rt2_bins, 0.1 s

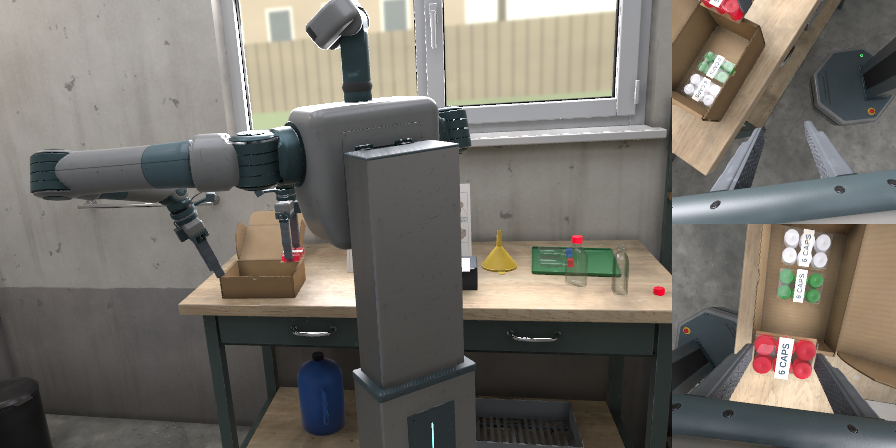R 571 1 139, -1 0 -100, 81 -58 -1, 91. L 484 266 161, 1 -34 -94, -100 -3 0, 60. Base. Camera -1075 592 690, 88 -40 -26, -43 -90 -8

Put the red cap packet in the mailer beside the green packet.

0 130 130 127 128 128 128 96 128 128 128 128 128 128 135 128 128 128
